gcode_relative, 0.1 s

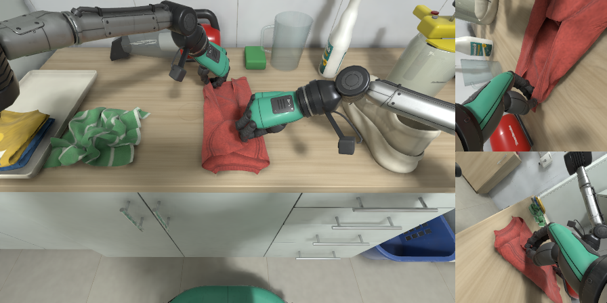R 465 -49 914, 28 35 -90, -21 93 30, 0, tips 16 45 122, 23 56 125, 5 51 123, -10 42 58, -22 41 53. L 680 56 907, 47 28 -84, -2 95 30, 0, tips 16 -42 123, 24 -56 125, 6 -55 125, -10 -43 57, -22 -42 52. Base. Head 0 46. Camera 132 0 1291, 60 0 -80, 0 -100 0

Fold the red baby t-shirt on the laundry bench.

T1 G91 G1 X-0.2 Y-1.8 Z0.4 A-2.4 B-0.7 C-0.4 S7.0
T1 M100 (thumb) -0.2 -3.1 0.7
T1 M100 (index) 0.0 1.5 0.0
T1 M100 (middle) 0.0 1.7 0.2
T2 G91 G1 X0.2 Y-1.8 Z0.0 A-2.6 B-0.2 C-0.3 S7.6
T2 M100 (thumb) -0.1 2.5 0.2
T2 M100 (index) 0.5 -1.5 0.2
T2 M100 (middle) 0.2 -1.8 0.2
T2 M100 (little) 0.0 -0.1 1.5
